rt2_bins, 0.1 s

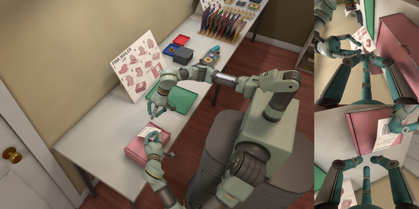R 527 22 153, 19 30 -93, 71 61 35, 22, tips 0 -19 147, 16 10 147, -16 9 147. L 470 116 135, 42 -88 -21, -35 5 -93, 0, tips 0 8 147, 5 -3 147, -6 -4 146. Base. Camera 160 695 1105, 30 -59 -75, -89 -45 0

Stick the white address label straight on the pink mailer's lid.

0 129 139 124 120 136 130 217 128 128 128 128 128 128 128 128 128 131 127 125 131 142 128 239 128 128 128 128 128 128 128 128 128 128 128 128
